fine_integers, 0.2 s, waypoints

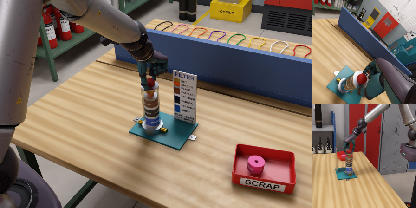R 603 109 203, -1 -1 -100, 94 33 -1, 26, tips 15 18 124, 15 75 125, 7 43 74, -10 40 66, -21 39 59. Base. Camera -23 -532 762, 58 57 -59, 68 -73 -5
60273,10900,20312,-18173,-25608,256,2581,1523,1819,12412,1522,7452,12505,662,4348,7370,-975,4024,6562,-2143,3926,5936,0,0,0

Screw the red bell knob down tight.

60405,11089,20502,-11690,-29142,117,2629,1508,1833,12412,1522,7482,12529,662,4351,7382,-978,4026,6578,-2096,3908,5936,-4,2,-3
